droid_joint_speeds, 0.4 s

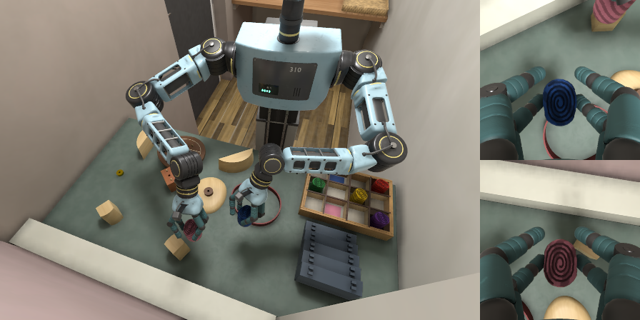R joints 72 50 -78 102 -127 68 -38, 596 -208 1060, 54 3 -84, 5 -100 0, 31, tips 19 -24 131, 19 24 131, -19 24 131, -19 -23 131. L joints 74 19 -84 100 -129 71 -41, 511 -60 1058, 44 -29 -85, -56 -83 0, 31, tips 19 23 131, 19 -23 131, -19 -24 131, -19 24 131. Torso joints 822. Base. Camera 786 11 1769, -55 -14 -82, -20 98 -3

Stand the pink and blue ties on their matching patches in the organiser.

[0.00, -0.05, 0.00, -0.01, 0.00, 0.01, -0.02, 0.72, 0.000, 0.000, 0.000, 0.000, 0.000, 0.000, 0.000, 0.000, 0.000, 0.000, -0.003, -0.001, -0.02, 0.08, -0.01, 0.14, -0.01, 0.02, 0.05, 0.72, 0.000, 0.000, 0.000, 0.000, 0.000, 0.000, 0.000, 0.005, -0.001, 0.000, 0.000, 0.000, 0.000, 0.000, 0.000, 0.000]
